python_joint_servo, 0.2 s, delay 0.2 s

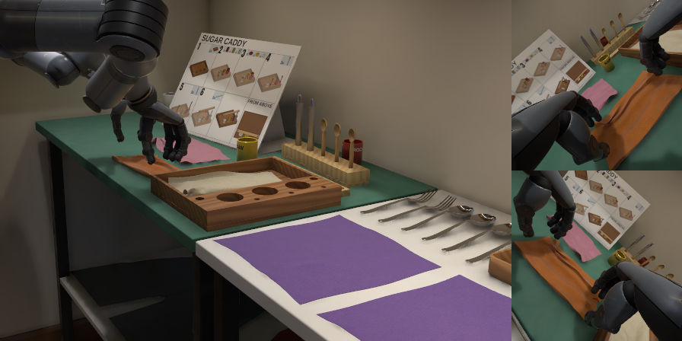R joints 77 70 -101 139 28 -58 89, 457 -67 862, -2 0 -100, 95 33 -2, 32, tips 17 23 124, 26 71 125, 6 71 125, -15 71 121. L joints 40 68 -65 141 25 -78 82, 455 116 866, -2 0 -100, -100 6 2, 39, tips 17 -19 124, 26 -75 125, 6 -75 125, -15 -75 121. Torso joints 602. Base. Camera -53 -1436 1264, 46 84 -29, 88 -47 2
right.servo_j([1.339, 1.220, -1.759, 2.425, 0.497, -1.012, 1.558])
right.gripper.move(0.032)
right.move_thumb(0.017, 0.023, 0.124)
right.move_index(0.026, 0.071, 0.125)
right.move_middle(0.006, 0.071, 0.125)
right.move_ring(-0.015, 0.071, 0.121)
left.servo_j([0.702, 1.188, -1.143, 2.468, 0.444, -1.369, 1.437])
left.gripper.move(0.039)
left.move_thumb(0.017, -0.019, 0.124)
left.move_index(0.026, -0.075, 0.125)
left.move_middle(0.006, -0.075, 0.125)
left.move_ring(-0.015, -0.075, 0.121)
torso.move(0.602)
base.move(0.000, 0.000, 0.000)

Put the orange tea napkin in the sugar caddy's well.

right.servo_j([1.297, 1.161, -1.802, 2.360, 0.431, -0.990, 1.591])
right.move_middle(0.006, 0.070, 0.125)
left.servo_j([0.642, 1.113, -1.231, 2.439, 0.307, -1.405, 1.502])
left.gripper.move(0.040)
left.move_thumb(0.017, -0.020, 0.124)
left.move_ring(-0.015, -0.076, 0.121)
torso.move(0.598)
